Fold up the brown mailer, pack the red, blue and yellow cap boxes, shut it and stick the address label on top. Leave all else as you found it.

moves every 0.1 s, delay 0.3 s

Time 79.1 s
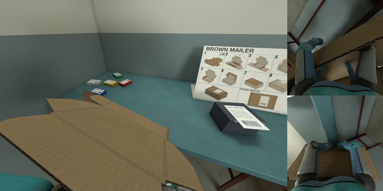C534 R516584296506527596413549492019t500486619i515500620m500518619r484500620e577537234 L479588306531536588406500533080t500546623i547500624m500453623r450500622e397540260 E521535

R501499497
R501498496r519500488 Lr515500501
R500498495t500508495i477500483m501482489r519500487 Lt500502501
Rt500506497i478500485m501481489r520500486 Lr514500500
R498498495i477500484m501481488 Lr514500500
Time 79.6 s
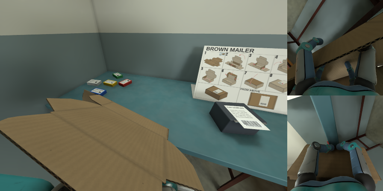C534 R517584296508527596413549493014t500489617i513500619m500516619r486500619e576538233 L479588306531536588406500533079t500546623i547500624m500453623r452500623e397540260 E521535

Rm501481488 Lt500502500
Rm501481488
Rm501481488 Lm500499500
Rm501481488r521500485 Lt500503500
Rt500505497i479500485m501482488r520500486 Lt500504500i502500499m500498500r513500500
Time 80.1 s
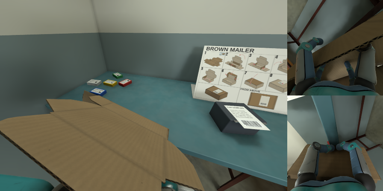C534 R517584296508527596413550493013t500489617i513500619m500516619r486500619e576538233 L479588306531536588406500533079t500546623i547500624m500454623r452500623e397540259 E521535

R498498496498497502500t500502500i483500489m501486492r516500490 L499501511495500502500t500514500i510500499m500488500r504500502
R499497496494497504500t500499501i485500491m501489494r513500492 L498500509491500503500t500526499i518500500m500477500r493500504
R499495497489497505500t500498501i487500492m501491495r511500493 L498498507486500505500t500536495i520500501m500470498r483500504
R500495498486497505500t500497501i488501494m501492496r510501494 L497496507483500506500t500523496i517500500m500478497r479500502
R500495499485497506500i489501494m502493496r509501494 L498494508482500506500t500506498m500493499r473500497
R500495500484498506500t500498501i490501494m502494497r508501495 L500494508482500506500t500494502m500503501r473500493
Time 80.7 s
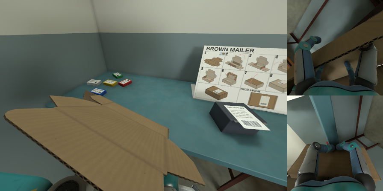C534 R517583295506537593411545488015t500488618i513500619m500516619r485500620e579537234 L478588305529546584406500533126t500572623i563500624m500432623r451500626e395539260 E521535

R500494500485498506500m502495498r507501496 L501493504481500506500t500493503r482500493
R500494500485497506500i491500495m502495497r506500496 L500492501482500506500t500494503m500503501r489500494
R500494501485498506500m502495497 L500492500482500506500t500494503m500502501r495500497e504493523
R499493502485498506500i491500496m502495498r505500497 L500492500483501506500m500502501r503500501
R500493502485498506500m502496498 L501492501483501505500t500495502m500501501r505500502
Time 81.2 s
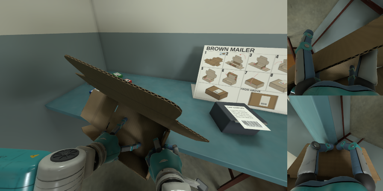C534 R517582295502561579408532478018t500485619i513500619m500517619r486500619e585533236 L477585305523569568405500533126t500576621i573500623m500426622r422500622e395536268 E521535

R500494502485499507500m502496498e509488512 L501492500483500505500r505500501
R500494502485499507500m503496498e508488512 L501492500483501506500r502500499
R500494503485499506500m503496498e506489510 L501491501483501506500t500497501
R501495503484499506500m503496498e505490508 L500482500484500505500r500500497
R501495503484499506500t500501499i492500496m500495498 L499470498484501505500t500499500
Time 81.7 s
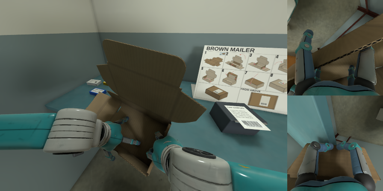C534 R517580296494581558406514470019t500485619i514500619m500517619r486500619e588528243 L477582305515589543405500532126t500572624i573500623m500427623r428500625e398532279 E521535

R502496503485500506500t500499500i496500498m500499499r502500498 L501458499484503505500t500501500r499500500
R502496504485500506500t500497501i498500499m500501500r499500500 L503450502484505505500t500503499e515478536
R502496503486500505500r500500499 L511459505486515501500r499500501e511465544
R501496502489499504500 L521476508489528496500e509468536
R505498501493498503500t500501500i495500498m500498499r503500499 L529487505493533491500e513482521
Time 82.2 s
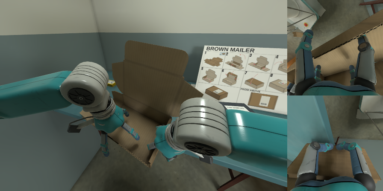C534 R517578297483594528405492469020t500484619i513500619m500517619r485500619e589523247 L478564305506599510406502535126t500571624i573500623m500427624r427500623e405526293 E521535

R511499501498497501500t500502499i493500497m500495498r505500498 L535491500497533488500
R511499500t500504498i491500496m500493497r507500497 L528495499499523490500
R505499500i492500496m500494498 L512498499500510495500
Rt500499500i495500497m500498499r503500498 L501499499500502499500
Rt500497502i497500499m500501501r500500499 L499499499
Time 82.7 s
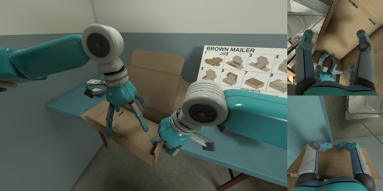C534 R520578298478596516407485467020t500484619i514500619m500517619r485500619e592520249 L492557307519598493436518575126t500573623i573500623m500427624r427500623e412516305 E521535

Rr499500500
R501499499t500499501r501500500 L502498499500501499500
R509498499500497500500t500500499i496500498m500498499 L516496497501511495500
R519498500500495500500t500502499i494500497m500496498r504500498 L535495494501521489500
R520498501500495500500t500503498i493500496m500495497r506500497 L540500493500518487500
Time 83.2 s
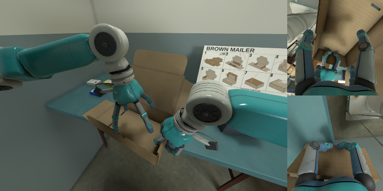C534 R521578298478596516407485467022t500483620i514500620m500518620r484500619e592520248 L494557307521597492440519578126t500573623i573500623m500427624r427500623e412516305 E521535

R510499500t500503499i492500496m500494497r507500497 L522503496
L504501499500501497500
Rt500498501i497500498m500501500r499500500
hold
hold
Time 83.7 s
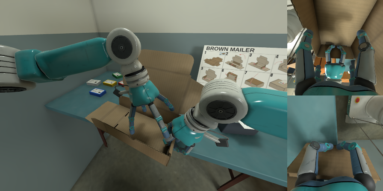C534 R528578298478596515409485461018t500485619i514500620m500516619r486500619e597518247 L507557305532594486463526589126t500573623i573500623m500427624r427500623e419517306 E521535

R504499500500499500500i497500499r501500500 L510503497499502496500
R512499501501496501500i496500498m500498499r502500499 L527510494497504489500
R519499502501495501500t500502499i494500497m500496498r504500498 L535516493496502488500
R517499501500496500500t500503499i492500496m500494498r507500497 L525514495498498494500
R507498500500498500500i492500496 L509506498500498498500
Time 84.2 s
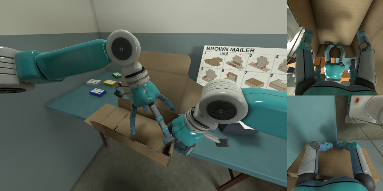C534 R530578298477596514410485459022t500483620i514500619m500518619r484500619e599518247 L513559304540590483468531590126t500573623i573500623m500427624r427500623e422520304 E521535

Rt500500499i494500497m500497499r504500498
R499498499t500498501i497500499m500501500r499500500
hold
R502499500 L502500499
R506499500500498500500r501500500 L507504499500498499500
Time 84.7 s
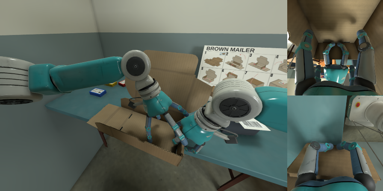C534 R534578298477596513412485455020t500484619i514500619m500517619r485500619e602516246 L520563303545587482469534589126t500573623i573500623m500427624r427500623e425523302 E521535

R510498501500496500500t500501499i495500498m500497499r503500499 L511506499499497499500
R513498501501496501500t500502499i493500497m500495499r505500498 L513503498499496499500
R510499501t500503499i492500496m500494498r507500497 L509500499
R503499500500499500500t500502499 L503499499
Rt500499500i494500497m500498499r503500498
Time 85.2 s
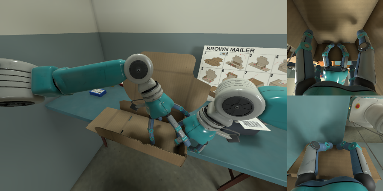C534 R538578299476596512414485452021t500483620i514500620m500518619r484500619e604515245 L523566303547587483466536587126t500573623i573500623m500427624r427500623e428525301 E521535

Rt500497501i497500499m500501500r499500500
R501499499t500498501
R502498499r501500500 L501498499
Ri496500498m500498499r502500499 L501498499501499500500
R500498500500499501500t500502499i494500497m500496499r504500498 L501499500
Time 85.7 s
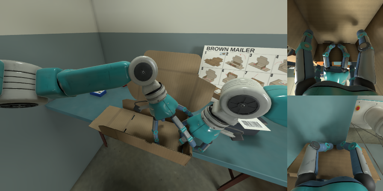C534 R539578299476596512414485451021t500483620i514500620m500517619r485500619e605514245 L525566302547586483465536587126t500573623i573500623m500427624r427500623e429525301 E521535

R500499500t500504499i492500496m500494498r506500497
Rt500503498r506500497
Rt500501499i493500496m500496498r505500498
Rt500497501i497500498m500501500r501500500
hold
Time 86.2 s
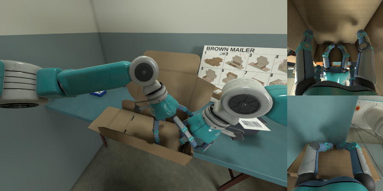C534 R540578299475596512415484450018t500485619i514500620m500516619r485500619e605514245 L526566303548587484465535587126t500573623i573500623m500427624r427500623e430525300 E521535

Rt500498501
Rm500499499
Rt500502499i494500497m500497498r503500498
Rt500503499i492500496m500495498r505500497
Rt500503499m500495498r506500497
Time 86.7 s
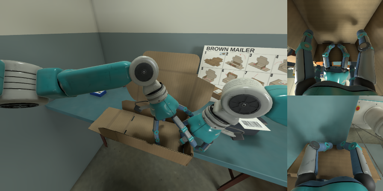C534 R540578299476596512415485450022t500482620i514500620m500518619r485500619e605514245 L526566303548587484465535587126t500573623i573500623m500427624r427500623e430525301 E521535

R500498499t500501500i494500498m500498500r503500499
Rt500498501i497500499m500501501r499500500
Rr500500499
Rr501500500
hold
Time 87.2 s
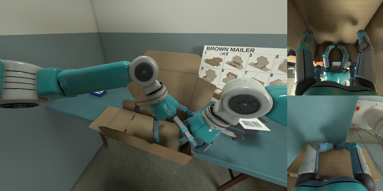C534 R540578299476596512415484450020t500484620i514500620m500517619r485500619e605514245 L525566303548587484464535587126t500573623i573500623m500427624r427500623e429525301 E521535

Ri496500498m500498499r502500499
Rt500502499i494500497m500496498r504500498
Rt500503498i492500496m500495497r505500497
Rt500503498m500495497r506500497
Rt500498501i497500499m500500501r501500500
Ri497500498
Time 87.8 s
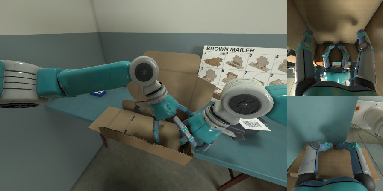C534 R540578299476596512415484450019t500484619i514500620m500517619r485500619e605514245 L525566303548587484464535587126t500573623i573500623m500427624r427500623e429525301 E521535

hold
Rm500499499r501500499
hold
hold
hold
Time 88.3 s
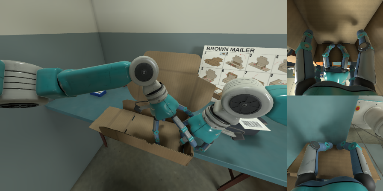C534 R540578299476596512415484450022t500482620i514500620m500518620r485500619e605514245 L525566303548587484464535587126t500573623i573500623m500427624r427500623e429525301 E521535

hold
R500498498t500502499i495500498m500498499r503500499
R499498497t500504498i491500496m500494497r506500497
Rt500501499i496500498m500499499r501500499
Rt500499501
R500499499500500500500t500498501
R500499500r501500500
R500499502t500501500i495500498m500498500r503500499
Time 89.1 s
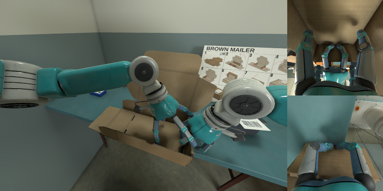C534 R540578298476596512415484450021t500483620i514500620m500517619r485500619e606514244 L525566303548587484464535587126t500573623i573500623m500427624r427500623e429525301 E521535

Rt500502499i493500497m500496499r505500498
Rt500503498i492500496m500494498r506500497
Rt500501499i494500497m500497499r503500499
Rt500498501i497500499m500501500r501500500
hold
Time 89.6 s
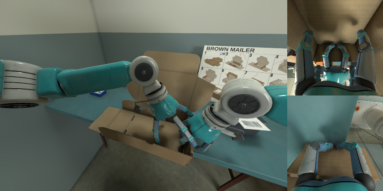C534 R540578299476596512415485450018t500485619i514500620m500516619r485500619e605514245 L525566303548587484464535587126t500573623i573500623m500427624r427500623e429525301 E521535

hold
Rr501500499
Rt500501499i495500497m500497499r502500498
Rt500503498i493500496m500495498r505500497
Rt500504498i492500495m500494497r506500497
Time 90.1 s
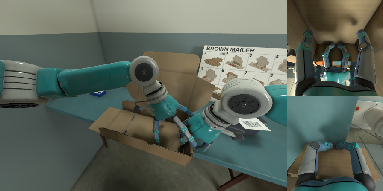C534 R540578299476596512415485450022t500483620i514500620m500518619r485500619e605514245 L525566303548587484464535587126t500573623i573500623m500427624r427500623e429525301 E521535

Rt500502499i493500496m500496498r505500498
Rt500498501i497500498m500501500r500500501
Ri497500499
hold
R500498499501500500500r501500499
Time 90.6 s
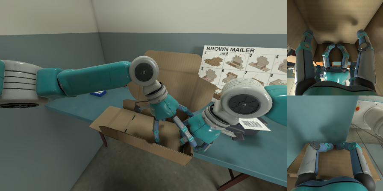C534 R540578299476596512415485450020t500484619i514500620m500517619r485500619e605514245 L525566303548587484464535587126t500573623i573500623m500427624r427500623e429525301 E521535

Rm500499500
R500499499
Rt500501500i495500498m500497500r502500499
Rt500502499i493500496m500495498r505500497
Rt500503499i491500496m500494498r506500497
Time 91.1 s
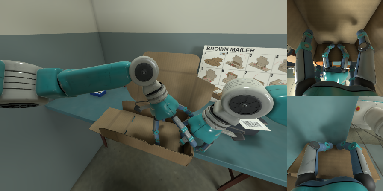C534 R540578299476596512415485450022t500483620i514500620m500518619r484500619e605514245 L525566303548587484464535587126t500573623i573500623m500427624r427500623e429525301 E521535

Rt500501500i494500498m500498499r503500499 L500500499
Ri493500496m500497498r504500498 L501506499
Rt500501499m500496498 L501512499
L499512500500501500500
L497510501
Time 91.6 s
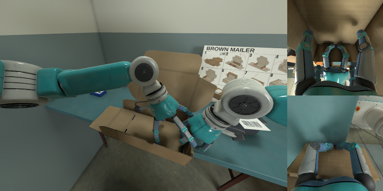C534 R540578299476596512415485450019t500484620i514500620m500517619r485500619e605514245 L526567303548587484465535587126t500573623i573500623m500427624r427500623e430525300 E521535

R500499499r505500498 L496512501500500501500r502500501
Ri492500496 L495513501r504500502
Rt500502499i490500495m500494497r507500496 L495511501m500507503r507500503
Rt500503499i488500494m500491496r509500495 L495510501m500510504r509500504
Rt500505498i486500492m500489494r511500493 Lm500512505r511500504
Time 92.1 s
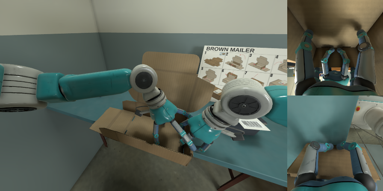C534 R540578299476596512415485450018t500485619i514500619m500517619r485500619e605514245 L526571303550585483466537587126t500573623i573500623m500420620r421500620e429527299 E521535

Rt500504499 Lm500514505r513500505
Rt500503499r511500494 Lm500515506r514500505
Lm500516506r515500506
L494509501m500517507r516500506
Lm500519507r517500506
Lm500520507r518500506
R500499500r511501494 L494512501m500521507r519500507
Rt500502499i486501492r511501494 L494514501m500522508r520500507
Ri486501492r511501494 L493516501m500523508r521500507
Ri486501492r511501494 L493518501m500525508r522500508
